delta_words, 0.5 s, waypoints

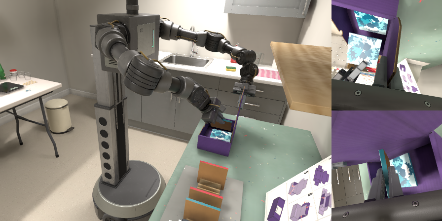R 289 487 887, 69 67 29, -31 63 -72, 9. L 405 462 999, -28 71 -65, 92 0 -40, 3. Base. Camera 1491, 2 45 89, 100 -5 0

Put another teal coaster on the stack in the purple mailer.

R right 18 down 47 away 25 tipaway 1 tipright 1 open 10 L away 1 tipaway 0 close 2 B500500500
